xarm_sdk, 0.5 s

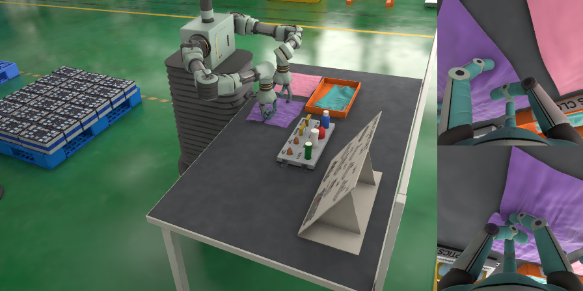R 449 -261 19, 0 0 -100, 6 100 0, 11, tips 0 24 114, 8 3 146, -8 3 146. L 452 -57 15, -1 0 -100, 2 100 0, 54, tips 0 -26 111, 35 -19 147, -34 -19 146. Base. Camera 1060 -1712 990, -43 69 -58, 88 47 -9
right.set_servo_cartesian([448.5, -260.7, 18.5, 179.9, 0.2, 176.7])
right.set_gripper_position(64)
right.move_thumb(0.0, 23.5, 114.0)
right.move_index(7.5, 3.1, 145.7)
right.move_middle(-8.1, 2.6, 145.9)
left.set_servo_cartesian([451.9, -57.2, 15.4, -179.9, -0.5, 178.8])
left.set_gripper_position(324)
left.move_thumb(0.0, -25.8, 111.2)
left.move_index(35.0, -19.4, 146.7)
left.move_middle(-34.3, -19.3, 146.3)
base.move(0.0, 0.0, 0.0)

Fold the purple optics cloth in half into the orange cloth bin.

right.set_servo_cartesian([449.0, -260.8, 18.0, 179.9, 0.1, 176.7])
right.set_gripper_position(42)
right.move_thumb(0.0, 23.5, 111.5)
right.move_index(4.1, 2.6, 144.2)
right.move_middle(-5.8, 3.7, 145.1)
left.set_servo_cartesian([451.7, -56.5, 13.6, -180.2, -0.9, 178.8])
left.set_gripper_position(173)
left.move_thumb(0.0, -25.7, 110.5)
left.move_index(25.9, -14.8, 146.5)
left.move_middle(-24.1, -13.7, 147.1)
